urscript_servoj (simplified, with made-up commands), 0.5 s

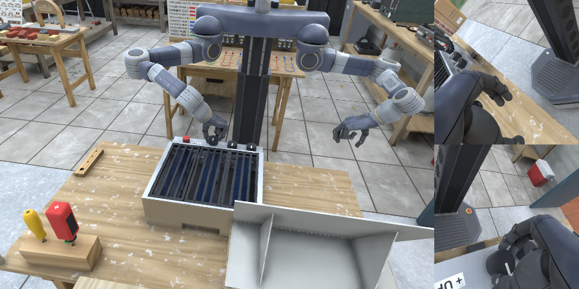R joints 45 86 -96 94 122 -82 -88, 368 -126 137, 0 -2 -100, -68 73 -1, 31, tips 15 23 124, 24 69 125, 5 69 125, -10 43 56, -22 42 51. L joints 85 84 -86 88 120 -103 -102, 334 377 173, 0 0 -100, 34 94 0, 52, tips 15 -13 124, 24 -81 125, 6 -80 125, -10 -40 66, -21 -39 60. Torso joints 573. Base. Camera 1216 -5 761, -79 -10 -61, -15 99 4
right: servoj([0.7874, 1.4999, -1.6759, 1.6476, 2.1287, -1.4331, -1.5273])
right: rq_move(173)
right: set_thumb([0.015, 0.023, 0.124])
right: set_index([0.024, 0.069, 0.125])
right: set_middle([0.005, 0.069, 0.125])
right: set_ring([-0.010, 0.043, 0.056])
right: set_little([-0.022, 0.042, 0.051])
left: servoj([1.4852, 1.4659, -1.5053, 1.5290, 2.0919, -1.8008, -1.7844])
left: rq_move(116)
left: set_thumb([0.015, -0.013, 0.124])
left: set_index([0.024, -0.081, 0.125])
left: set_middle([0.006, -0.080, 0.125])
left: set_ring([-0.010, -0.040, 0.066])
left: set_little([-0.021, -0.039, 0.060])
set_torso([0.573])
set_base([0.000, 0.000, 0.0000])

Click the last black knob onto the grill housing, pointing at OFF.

right: servoj([0.7875, 1.4791, -1.6903, 1.6442, 2.1083, -1.4226, -1.5354])
right: rq_move(212)
right: set_thumb([0.019, 0.059, 0.110])
right: set_index([0.021, 0.049, 0.119])
right: set_middle([0.005, 0.050, 0.118])
right: set_ring([-0.011, 0.043, 0.056])
right: set_little([-0.021, 0.042, 0.051])
left: set_index([0.023, -0.081, 0.125])
set_base([0.000, 0.000, -0.0002])
